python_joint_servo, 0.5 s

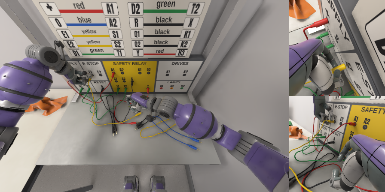R joints 48 33 -60 114 33 -35 36, 411 79 915, 2 55 -83, 76 53 37, 11, tips 17 29 107, 17 65 107, 7 43 74, -10 40 66. L joints 55 48 -20 94 57 -91 118, 551 300 988, 34 -69 -64, -9 -70 71, 0, tips 19 -36 106, 18 -57 108, 6 -45 63, -10 -43 56. Torso joints 480. Base. Head 0 52. Camera 136 0 1363, 62 0 -79, 0 -100 0
right.servo_j([0.837, 0.577, -1.041, 1.992, 0.575, -0.606, 0.629])
right.gripper.move(0.011)
right.move_thumb(0.017, 0.029, 0.107)
right.move_index(0.017, 0.065, 0.107)
right.move_middle(0.007, 0.043, 0.074)
right.move_ring(-0.010, 0.040, 0.066)
left.servo_j([0.962, 0.841, -0.353, 1.644, 1.000, -1.595, 2.051])
left.gripper.move(0.000)
left.move_thumb(0.019, -0.036, 0.106)
left.move_index(0.018, -0.057, 0.108)
left.move_middle(0.006, -0.045, 0.063)
left.move_ring(-0.010, -0.043, 0.056)
torso.move(0.480)
base.move(0.000, 0.000, 0.000)
head.move(-0.001, 0.908)

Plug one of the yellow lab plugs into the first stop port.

right.servo_j([0.839, 0.576, -1.043, 1.987, 0.579, -0.603, 0.627])
right.move_thumb(0.018, 0.028, 0.107)
right.move_index(0.018, 0.066, 0.108)
left.servo_j([1.006, 0.812, -0.373, 1.586, 0.982, -1.591, 2.026])
left.move_thumb(0.021, -0.055, 0.094)
left.move_index(0.022, -0.039, 0.095)
